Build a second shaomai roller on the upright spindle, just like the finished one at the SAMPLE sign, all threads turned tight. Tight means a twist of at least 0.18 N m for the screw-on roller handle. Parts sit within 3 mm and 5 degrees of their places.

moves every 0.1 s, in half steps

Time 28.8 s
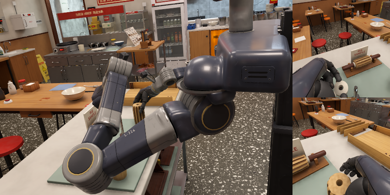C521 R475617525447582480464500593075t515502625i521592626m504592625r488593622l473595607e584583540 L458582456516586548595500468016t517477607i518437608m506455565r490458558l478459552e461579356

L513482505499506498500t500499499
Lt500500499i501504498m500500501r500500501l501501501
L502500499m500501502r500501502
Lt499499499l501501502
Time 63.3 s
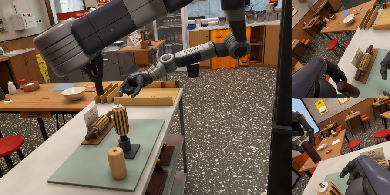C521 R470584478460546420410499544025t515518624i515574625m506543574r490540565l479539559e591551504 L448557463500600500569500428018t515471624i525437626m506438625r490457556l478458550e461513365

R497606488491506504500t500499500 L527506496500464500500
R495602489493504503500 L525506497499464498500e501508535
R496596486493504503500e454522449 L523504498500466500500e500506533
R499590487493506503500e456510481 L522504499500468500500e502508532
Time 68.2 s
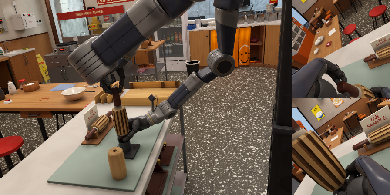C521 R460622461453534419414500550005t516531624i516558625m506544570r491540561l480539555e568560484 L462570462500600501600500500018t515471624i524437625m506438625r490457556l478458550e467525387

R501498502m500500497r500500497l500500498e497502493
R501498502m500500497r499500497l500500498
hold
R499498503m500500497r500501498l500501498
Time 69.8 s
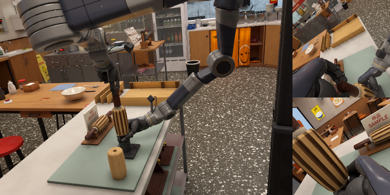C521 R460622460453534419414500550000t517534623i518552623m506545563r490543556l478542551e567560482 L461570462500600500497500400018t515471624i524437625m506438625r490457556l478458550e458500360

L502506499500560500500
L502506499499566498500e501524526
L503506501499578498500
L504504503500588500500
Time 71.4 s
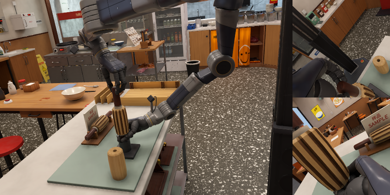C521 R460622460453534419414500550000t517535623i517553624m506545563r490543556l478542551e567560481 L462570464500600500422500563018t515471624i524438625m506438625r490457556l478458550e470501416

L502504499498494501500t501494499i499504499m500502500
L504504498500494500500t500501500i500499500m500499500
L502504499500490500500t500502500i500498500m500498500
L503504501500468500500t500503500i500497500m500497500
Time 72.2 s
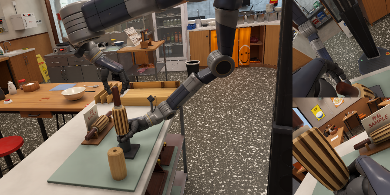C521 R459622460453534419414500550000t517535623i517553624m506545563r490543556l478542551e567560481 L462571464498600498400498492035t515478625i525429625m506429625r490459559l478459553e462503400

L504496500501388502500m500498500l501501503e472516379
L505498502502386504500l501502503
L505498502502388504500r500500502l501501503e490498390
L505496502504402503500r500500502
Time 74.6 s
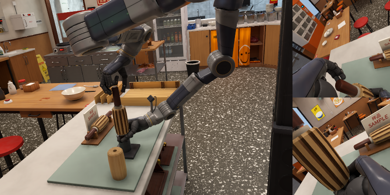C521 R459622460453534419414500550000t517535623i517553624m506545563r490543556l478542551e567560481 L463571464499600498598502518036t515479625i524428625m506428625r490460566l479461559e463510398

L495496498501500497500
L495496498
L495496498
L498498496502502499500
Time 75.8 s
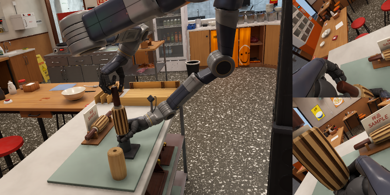C521 R459622460453534419414500550000t517535623i517553624m506545563r490543556l478542551e567560481 L461570464500600499599500515024t515473625i524433625m506434625r490460566l479461559e462510396

L503498501498504501500i500505500m500505500
L503498501498506501500i500499500m500505500
L502500499500506500500t500501500i500499500m500505500
L502500499500506500500t500496499i500503499m500501499
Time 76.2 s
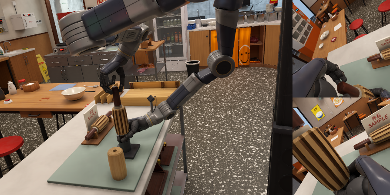C521 R459622460453534419414500550000t516535623i517553624m506545563r490543556l478542551e567560481 L461570464500600498599500511023t515475624i524435625m506439626r490460566l479461559e462509395

L502500499500510500500t500490498i499506499m500502498r500500497l500499498
L502500499500518500500t500491498l501500497
L502498499502536499500r500500497l501499497e487484468
L502498499502558499500t500491498i499505499m500503499r500500497l501499497
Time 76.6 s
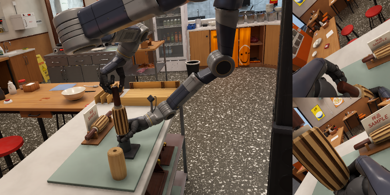C521 R459622460453534419414500550000t516535623i517553624m506545563r490543556l478542551e567560481 L461570464500600498599500489020t516472624i523437626m506438625r490460563l479461556e460508391

L501500497502582499500t500489497i499506498m500504498r500500497e479466426
L503500496501600497500i499507498m500505498r500500497l500500498
L505500496499608498500t500487497r500500497l500500498e486456405
L505498496502606499500t500486497i499508498m500506498l500500498e492442426
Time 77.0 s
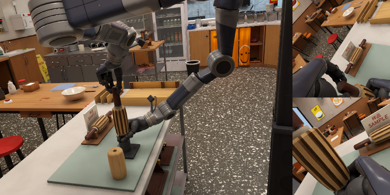C521 R459622460453534419414500550000t516535623i517553624m506545563r490543556l478542551e567560482 L462570463500600498565499424019t516472624i523437625m506438625r490460559l479460553e457500373

L503500496502590499500t500485496i499509497r500499497l500499498
L502498499502570499500
L501498502502540499500l500499499
Lr499499499l500499499
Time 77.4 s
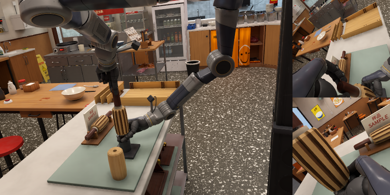C521 R459622460453534419414500550000t516535623i517553624m506545563r490543556l478542551e567560482 L462570463499600499528499404019t516472624i524437625m506439625r490459557l479459552e456489367

Lt500488497i499507498m499505498
Lt500490497i499506498m500504498r500499499
Lr500499499
hold
Lm500504499
L504498503
hold
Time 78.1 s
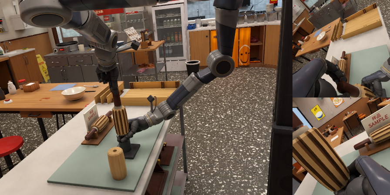C521 R459622460453534419414500550000t516535623i517553624m506545563r490543556l478542551e567560481 L462570463500600499528500404019t515472624i524437625m507438625r490457556l478458551e456489367

hold
hold
L504498500500498500500t500495499i499503499m500502499
L504498500500494500500t500501500i500501500m500501500
L503498501500492500500t500502500i500499500m500498500
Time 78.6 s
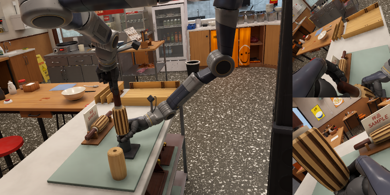C521 R459622460453534419414500550000t516535623i517553624m506545563r490543556l478542551e567560481 L462570463500600500531500405021t515474624i524437625m507438625r490457556l478458551e456490367

L503498501500490500500t500502500i500497500m500497500
L504500500500472500500t500503500i500496500m500496500
L503500501498448501500t500505500i500493500m500491500r500501502l500501501e501536517
L502500504498424501500t500503500i500494500r500503503l501503503
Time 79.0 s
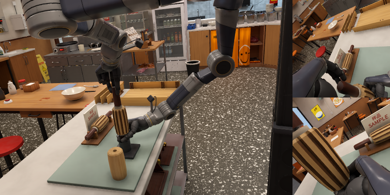C521 R459622460453534419414500550000t516535623i517553624m506545563r490543556l478542551e567560481 L462570463500600499557499418032t515478624i524431625m507431625r490458557l478459551e456495368

L502498504500408500500t500502500r500502506l500502505e507550561
L502498504501402502500r500501504
L501498502499400503500l500500502e517540593
L503500501496398502500r500500502l501500502
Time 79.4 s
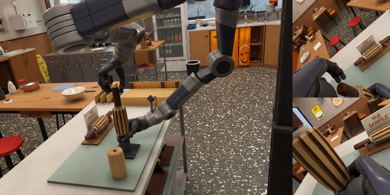C521 R459622460453534419414500550000t516535623i517553624m506545563r490543556l478542551e567560482 L461570464501600500598499478036t515478624i524428625m507428625r490460562l478461556e458505383

L503500501496402502500r500500502e529532595
L504502500498418501500r500500502
L504500500498436501500r500500502l500500502
L504500498498464501500r500500502
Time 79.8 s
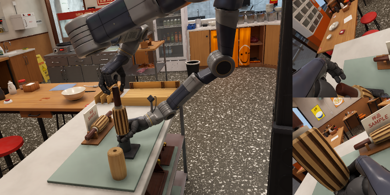C521 R459622460453534419414500550000t516535623i517553624m506545563r490543556l478542551e567560481 L462570464500600499594500534036t515479624i524428625m507428625r490460564l479461558e464512399

L504500498498488501500r500500502l500500502
hold
hold
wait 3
L499500498
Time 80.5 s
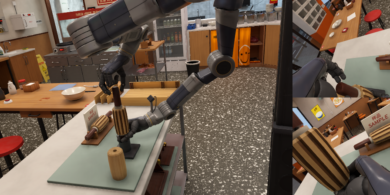C521 R459622460453534419414500550000t516535623i517553624m506545563r490543556l478542551e567560481 L462570464500600498593500536036t515479624i524428625m507428625r490460566l479461560e465512400

hold
hold
hold
L504498498500502500500t500496500i500505500m500505500
L505498497502504499500
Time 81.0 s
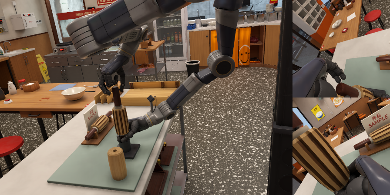C521 R459622460453534419414500550000t516535623i517553624m506545563r490543556l478542551e567560481 L461570463500600498594500535034t515478624i524429625m507429625r490460566l479461560e465512400

L505498497503506501500t500496500i500505500m500505500
L504500498501506502500t500497500i500505500m500505500
L502500499500504500500t500497500i500505500m500505500e496492497
L502498499500504500500t500497500i500505500m500505500
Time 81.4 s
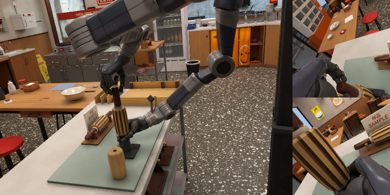C521 R459622460453534419414500550000t516535623i517553624m506545563r490543556l478542551e567560481 L462570463500600500595500531023t515474624i524436625m507436625r490460566l479461560e464512399

L502498499500506500500t500501500i500505500m500505500
L502500499500508500500t500499500i500501500m500501500
L502500499500510500500t500492499i499502499m500502499r500500499l500500499
L502498499500516500500t501484496i499504498m499504497r500500497l501500497
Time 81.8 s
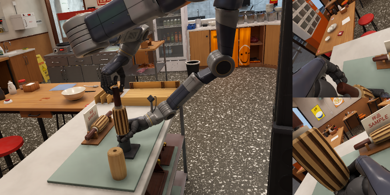C521 R459622460453534419414500550000t516535623i517553624m506545563r490543556l478542551e567560481 L462570463500600500597500526021t516474625i524438626m507438626r490460566l478461559e463511397

L502498499500532500500t501481495i498508498m499507497
L502500499500552500500t500484495i499509497r500500497l501499497e480478458
L502498499500572500500t500484495i499510497m500509497r500500497l501500498
L502498499500588500500l500500498e475468419
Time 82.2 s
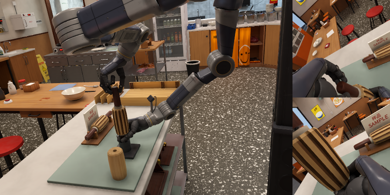C521 R459622460453534419414500550000t516535623i517553624m506545563r490543556l478542551e567560481 L462570463500600499599500488019t516472624i524438625m506438625r490460562l479460556e460507388

L502498499502596499500t500483495m500508497r500500497l500500498
L504498498502596499500i498509497l500500498e485458412
L504500498500596500500r500499497l500499498
L502500499500594500500e494442445
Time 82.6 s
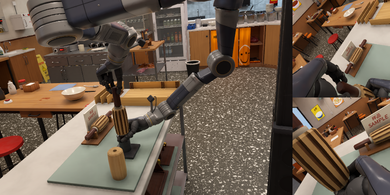C521 R459622460453534419414500550000t516535623i517553624m506545563r490543556l478542551e567560481 L462570463500600499566500425019t516472624i524438625m506438625r490460559l479460553e456498371

L503498501502580499500
L501498502502562499500r500499498l500499498
L501498502502534499500
hold
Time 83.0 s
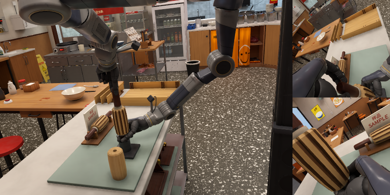C521 R459622460453534419414500550000t516535623i517553624m506545563r490543556l478542551e567560481 L462570463499600500527500404019t516472624i524438625m506438625r490459557l478459552e456488367

Lt499483495r499498499
hold
hold
Le502526490
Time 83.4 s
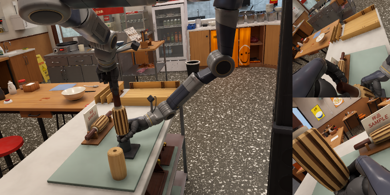C521 R459622460453534419414500550000t516535623i517553624m506545562r490543556l478542551e567560481 L462570463500600500526500403019t515472624i524439625m506438625r490457556l478459551e456488366

Le507558481
Le512576474
Le517580479
Le521578484
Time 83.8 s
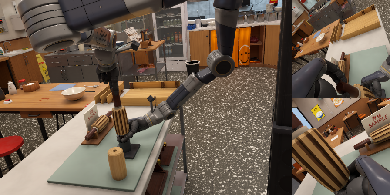C521 R459622460453534419414500550000t516535623i517553624m506545562r490543556l478542551e567560481 L462570463500600500526500403019t515472624i524439625m506438625r490457556l478459551e458503361

Le525578488
Le532580492
Le535578499
Le537574504
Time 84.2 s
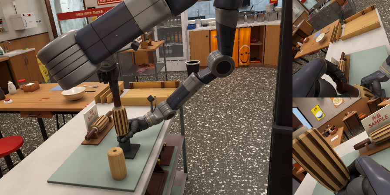C521 R459622460453534419414500550000t516535623i517553624m506545562r490543556l478542551e567560481 L462570463500600501526500403019t515472624i524439625m506438625r490457556l478459551e465520359

L502498499e539568508
Le528546509
hold
hold
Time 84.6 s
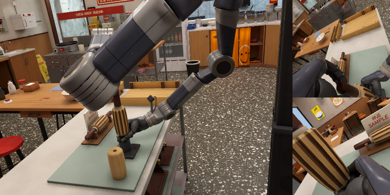C521 R459622460453534419414500550000t516535623i517553624m506545562r490543556l478542551e567560481 L462570463500600500526500403019t515472624i524439625m506438625r490457556l478459551e471530360

L503500501498526501500
L503500501498552501500
Rt500514495i501491497 L502500499500570500500
L502500499500582500500
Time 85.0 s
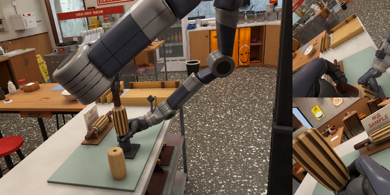C521 R459622460453534419414500550000t516535623i517553624m506545562r490543556l478542551e567560481 L462570463500600500500500400019t515472624i524439625m506438625r490457556l478459551e468526361

L503500501500592500500
L503500501499596498500
L503500501499598498500
L504500500500598500500
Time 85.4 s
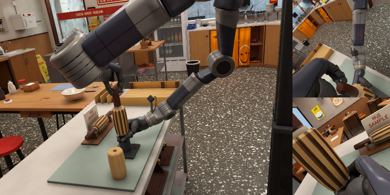C521 R459622460453534419414500550000t516535623i516553624m506545562r490543556l478542551e567560481 L462570463500600500429500429019t515472624i524439625m506438625r490457556l478459551e464521374

L504500500500598500500e490458600
L503500501500598500500
L503500501501598502500
L504500500499596503500
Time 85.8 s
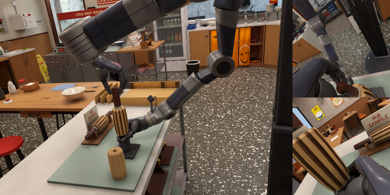C521 R459622460453534419414500550000t516535623i517553624m506545562r490543556l478542551e567560481 L462570463500600501400500496019t515472624i524439625m506438625r490457556l478459551e463512396

L502498499498584501500e526464589
L502498499498566501500
L501498497499540503500
L501498497501516502500
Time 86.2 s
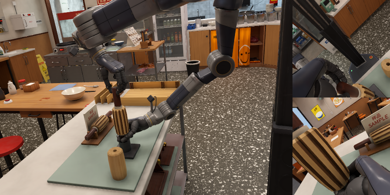C521 R459622460453534419414500550000t516535623i516553624m506545562r490543556l478542551e567560481 L462570463500600500410500544019t515472624i524439625m506438625r490457556l478459551e467507410

L501498497
hold
Lt500485496i498508498m500507497
L502498499500498500500t500494499i499503499m500503499
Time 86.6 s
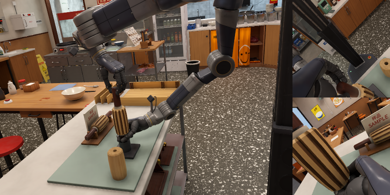C521 R459622460453534419414500550000t516535623i516553624m506545562r490543556l478542551e567560481 L462570463500600500411500545019t515472624i524439625m506438625r490457556l478459551e467507410

L502498499500494500500t500501500i500499500m500499500
L502500499500492500500t500502500i500498500m500498500
L504500498500492500500t500503500i500497500m500497500
L504500498498474501500t500503500i500496500m500496500
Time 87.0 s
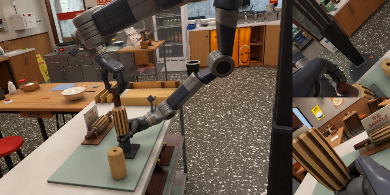C521 R459622460453534419414500550000t516535623i516553624m506545562r490543556l478542551e567560481 L462570463500600500409500541023t515475624i524437625m506436625r490457556l478459551e467508409

L503500501498452501500t500506500i500492500m500491500r500502504l500500502e487510462
L503500501500428500500t500503500i500493500m500493500r500501503l500501503
L502498499501408502500r500502507l501502506
L502498499503398501500r500500504l500501504e481538394
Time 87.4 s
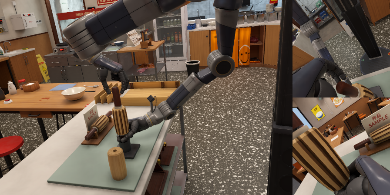C521 R459622460453534419413500550000t516535623i516553624m506545562r490543556l478542551e567560481 L462571463499600499401499490036t515479624i524428625m506428625r490459560l478460554e463513395

L502498499502398499500r500500504l500500503
L502498499502398499500r500500502l500500502
L501498502501396502500r500500502e512534404
L502500504500398500500r500500502
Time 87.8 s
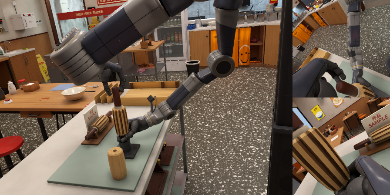C521 R459622460453534419414500550000t516536623i516553624m506545562r490543556l478542551e567560481 L462570463499600499429499429036t515479624i524428625m506428625r490459564l478460558e464521372

L504500503502402499500l501500501e527536434
L504498500503404501500r500501501e533544453
L503498501501408502500
L503498501500410500500l500500501
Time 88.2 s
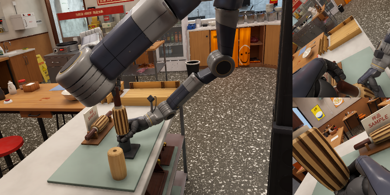C521 R459622460453534419414500550000t516536623i516553624m506545562r490543556l478542551e567560481 L462570463500600500504500400036t515479624i524428625m506428625r490459566l479460559e470529361

L503500501500408500500
L500500500500404500500
L501500502498400501500
L503502501498398501500
